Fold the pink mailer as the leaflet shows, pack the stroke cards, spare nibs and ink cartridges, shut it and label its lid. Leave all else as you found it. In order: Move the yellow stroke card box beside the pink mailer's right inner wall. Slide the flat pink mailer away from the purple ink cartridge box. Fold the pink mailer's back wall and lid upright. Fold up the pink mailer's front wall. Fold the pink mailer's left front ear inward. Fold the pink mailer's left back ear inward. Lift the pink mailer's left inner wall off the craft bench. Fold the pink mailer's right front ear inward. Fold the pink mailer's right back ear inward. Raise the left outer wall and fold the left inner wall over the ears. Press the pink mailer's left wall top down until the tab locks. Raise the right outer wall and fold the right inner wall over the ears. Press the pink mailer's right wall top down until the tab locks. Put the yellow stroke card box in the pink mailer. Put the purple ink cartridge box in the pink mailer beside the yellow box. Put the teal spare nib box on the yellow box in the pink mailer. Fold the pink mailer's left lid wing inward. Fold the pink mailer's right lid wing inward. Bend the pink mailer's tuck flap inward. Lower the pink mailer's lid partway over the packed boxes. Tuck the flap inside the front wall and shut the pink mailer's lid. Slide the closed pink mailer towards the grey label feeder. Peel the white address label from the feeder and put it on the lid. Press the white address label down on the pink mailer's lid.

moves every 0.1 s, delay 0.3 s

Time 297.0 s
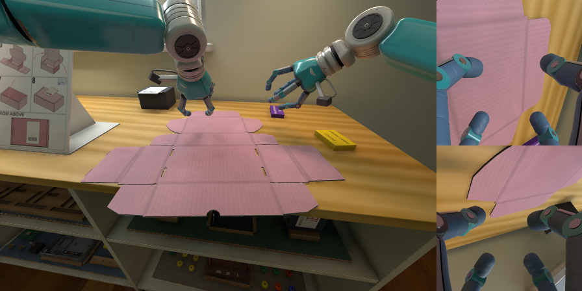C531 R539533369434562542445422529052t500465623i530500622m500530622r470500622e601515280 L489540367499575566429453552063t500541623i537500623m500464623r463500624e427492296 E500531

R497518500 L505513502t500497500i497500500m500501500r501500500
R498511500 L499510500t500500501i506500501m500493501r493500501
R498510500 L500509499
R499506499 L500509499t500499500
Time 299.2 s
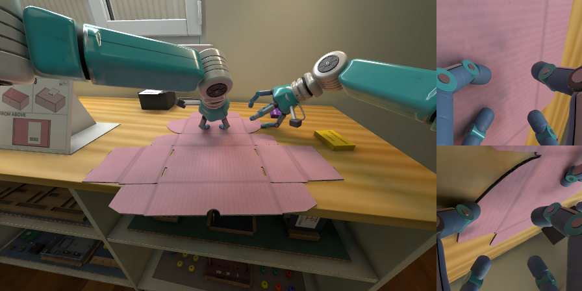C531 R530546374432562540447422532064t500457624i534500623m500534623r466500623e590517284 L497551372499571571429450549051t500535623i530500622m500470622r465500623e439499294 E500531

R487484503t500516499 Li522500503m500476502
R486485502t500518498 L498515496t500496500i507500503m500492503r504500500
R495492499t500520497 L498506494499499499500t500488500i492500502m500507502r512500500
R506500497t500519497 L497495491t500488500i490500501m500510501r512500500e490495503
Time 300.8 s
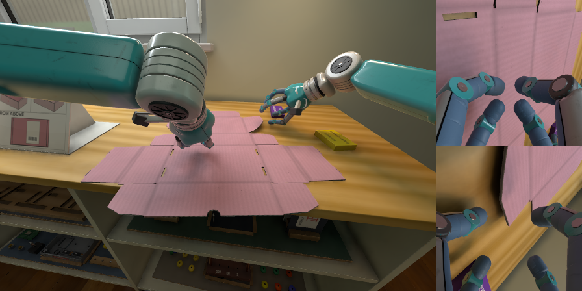C531 R542548380440562551493432573056t500465623i534500623m500534623r466500623e592518282 L487547329499568573428448547022t500518623i517500623m500483623r483500623e415503290 E500531

L499518493500499500500e502508497
L501516497
L500511498
L499510499i505500502m500495502
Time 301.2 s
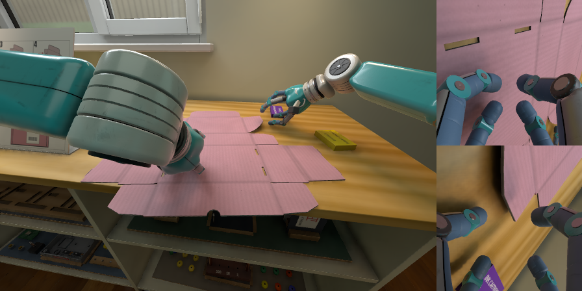C531 R543548381440562552495433574056t500465623i534500623m500534623r466500623e592518282 L484552318498567574428448546023t500519623i518500623m500482623r482500623e414507288 E500531

Li507500503m500493503
Li508500503m500492503
Li509500503
Li510500504m500490504
R499499501 Li511500504m500489504
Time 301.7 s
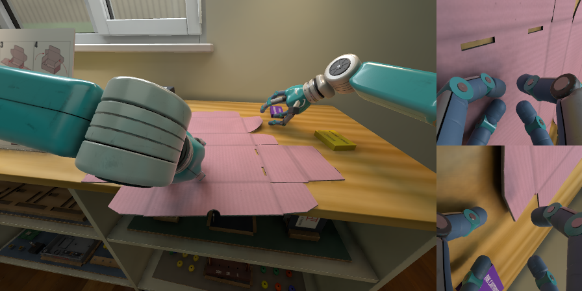C531 R543548381440561552495433574056t500465623i534500623m500534623r466500623e592518283 L484554318498567575428448545019t500519623i513500621m500486621r482500623e414507289 E500531

Li512500504m500488504
Li514500505m500487505
R500499501 Li515500505m500486505
Li516500505m500485505
Li517500505m500484505
R493500500 Li518500506m500483506
R482502500 Li519500506m500482506
R475501499501498500500 Li520500506m500481506
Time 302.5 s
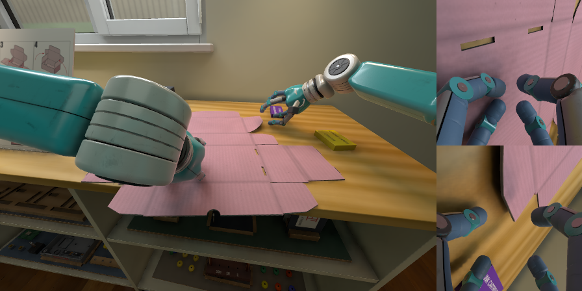C531 R543548381440561552494433574056t500465623i534500623m500534623r466500623e591518283 L484553318498567575428448545019t500519623i514500621m500486621r482500623e414507289 E500531

R474498499504496502500 Li521500506m500480506
R474494498507493504500 Li522500506m500479506
R474492497509491506500 Li523500506m500478506
R476488496511488507500 Li524500506m500477507
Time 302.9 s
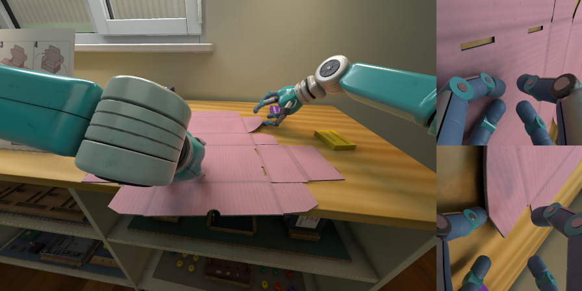C531 R535548381439560551493432573056t500465623i534500623m500534623r466500623e587519284 L484553318498567575428448545019t500519623i514500621m500486621r482500623e414507289 E500531

R479483494513486509500 Li525500506m500475507
R480476490515483508500 Li526500506
R484469485519481505500t500499500 Li527500506m500474506
R488466479522479502500 L499510497i527500506m500473506
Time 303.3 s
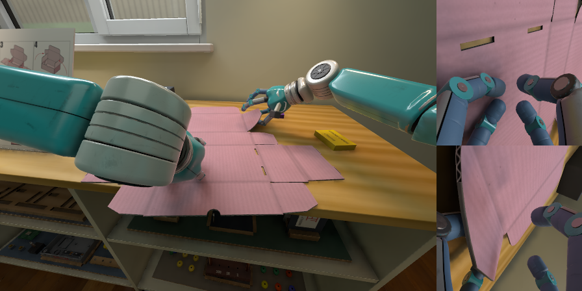C531 R524544379426547549489421560055t500466623i534500623m500534623r466500623e583521283 L484553318498566575428447545019t500519623i514500621m500486622r482500623e414507289 E500531

R491467474523478499500 Li528500506m500472506
R492470470523478497500t500496501 Li528500506m500471506
R492473467523480496500t500496501 Li529500506
R493477465523482496500t500496501 Li530500506m500470506
